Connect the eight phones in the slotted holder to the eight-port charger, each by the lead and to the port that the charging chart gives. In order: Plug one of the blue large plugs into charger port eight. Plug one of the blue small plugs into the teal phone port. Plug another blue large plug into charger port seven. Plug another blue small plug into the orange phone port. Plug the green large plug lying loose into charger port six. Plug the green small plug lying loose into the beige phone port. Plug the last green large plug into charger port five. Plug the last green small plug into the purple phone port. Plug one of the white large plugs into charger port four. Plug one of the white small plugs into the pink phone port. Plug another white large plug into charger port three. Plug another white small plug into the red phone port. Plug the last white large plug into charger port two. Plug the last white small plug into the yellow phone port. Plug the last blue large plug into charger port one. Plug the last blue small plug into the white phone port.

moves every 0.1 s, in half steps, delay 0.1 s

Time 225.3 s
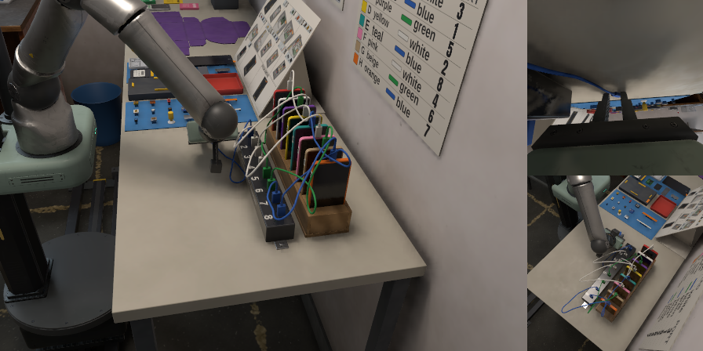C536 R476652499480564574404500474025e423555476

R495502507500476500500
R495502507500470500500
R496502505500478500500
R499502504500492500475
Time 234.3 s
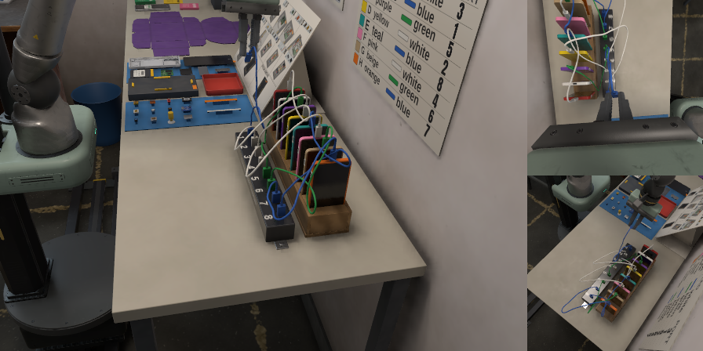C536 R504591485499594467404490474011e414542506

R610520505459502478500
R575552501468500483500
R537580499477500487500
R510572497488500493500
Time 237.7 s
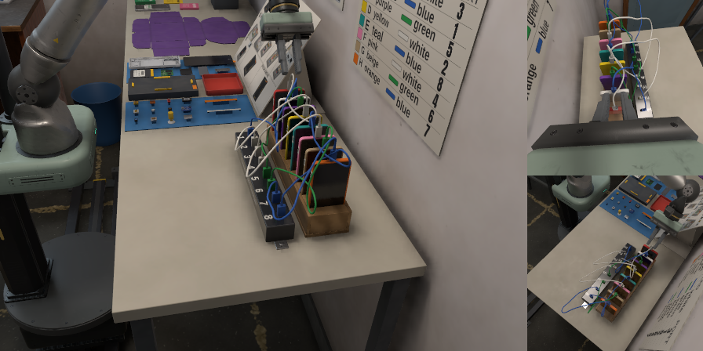C536 R524600492514575435402500479024e427550517

R416438473523494507500
R399468462532492511511
R391480455536492512500
R390482457536492512510
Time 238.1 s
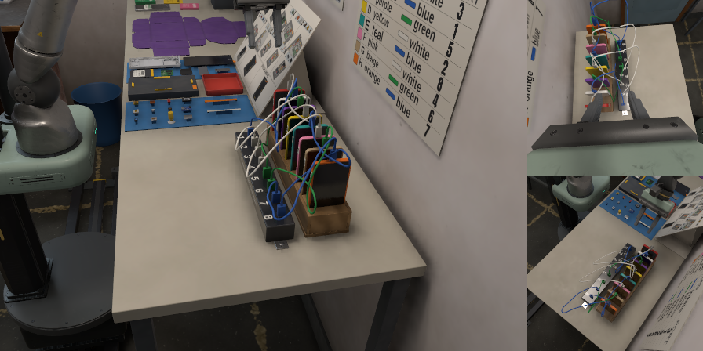C536 R507587487513585449403499475046e409539511

R398484460534494511500
R409484464531494510504
R434490472522496509500
R456494481515498506500
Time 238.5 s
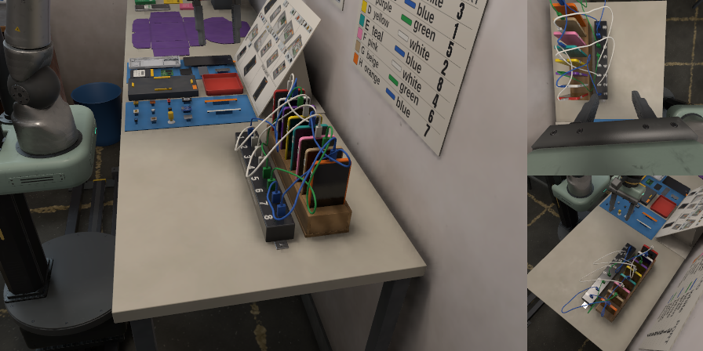C536 R484583478508596473405499469060e390533508

R480498492507498503500
R493498497
hold
hold
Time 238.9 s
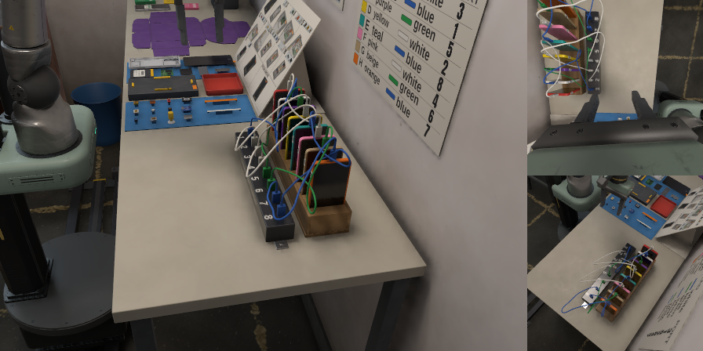C536 R478582476506598480405499467060e387532508

hold
R500500500
hold
hold
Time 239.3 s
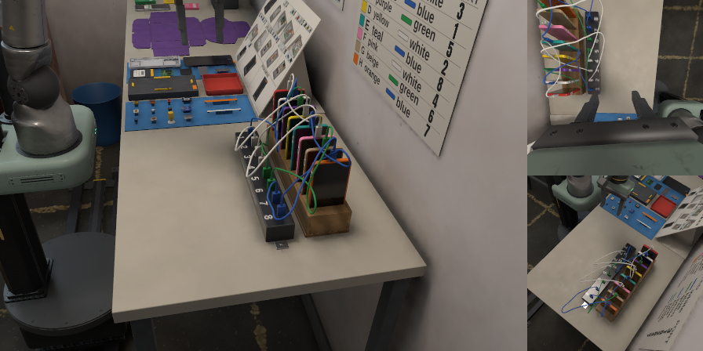C536 R478582476506598480405499468060e387532508

hold
hold
hold
hold
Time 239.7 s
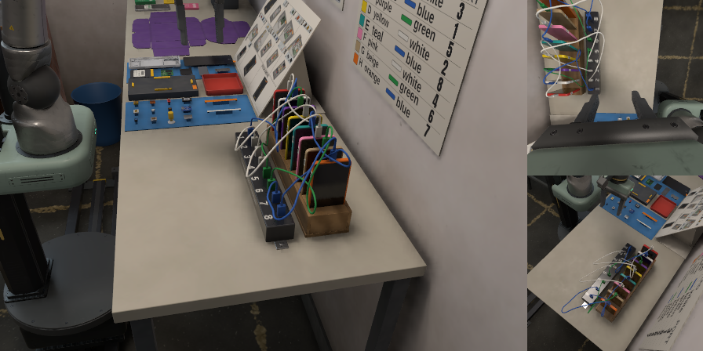C536 R478582476506598480405499468060e387532508

done
